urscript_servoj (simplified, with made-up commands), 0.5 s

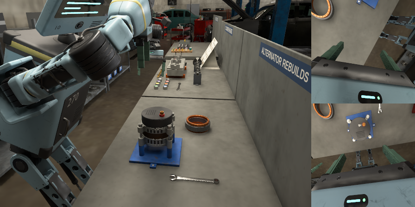R joints 135 21 -70 92 -67 115 -100, 424 -81 1230, 0 0 -100, 0 -100 0, 110. L joints 126 58 -80 118 114 -96 -16, 400 230 1100, -6 -19 -98, -98 -17 9, 110. Torso joints 436. Base. Camera 568 -885 1397, -12 92 -38, 99 12 -2
right: servoj([2.3528, 0.3691, -1.2270, 1.6110, -1.1650, 2.0078, -1.7446])
right: rq_move(0)
left: servoj([2.1949, 1.0151, -1.4024, 2.0628, 1.9852, -1.6731, -0.2772])
left: rq_move(0)
set_torso([0.436])
set_base([0.000, 0.000, 0.0000])

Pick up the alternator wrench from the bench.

right: servoj([2.3508, 0.3694, -1.2275, 1.6119, -1.1654, 2.0068, -1.7445])
left: servoj([2.3399, 0.9217, -1.5309, 2.0761, 1.9625, -1.7026, -0.3407])
